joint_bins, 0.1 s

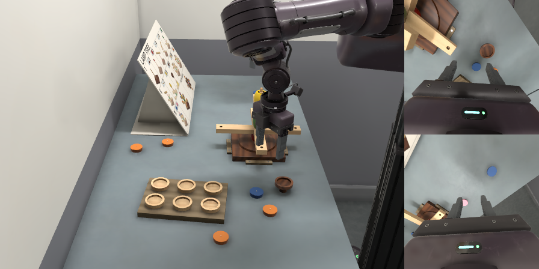R joints 106 66 -124 117 -70 -3 -16, 394 -300 171, 0 0 -100, -42 -91 0, 43. L joints 93 45 -126 134 -63 -21 43, 272 165 119, -1 0 -100, -77 64 0, 70. Torso joints 825. Base. Camera 166 1192 764, 24 -83 -51, -96 -28 1

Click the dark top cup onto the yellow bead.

128 128 128 128 128 128 128 100 114 135 127 127 134 114 118 162 128 128 128 128
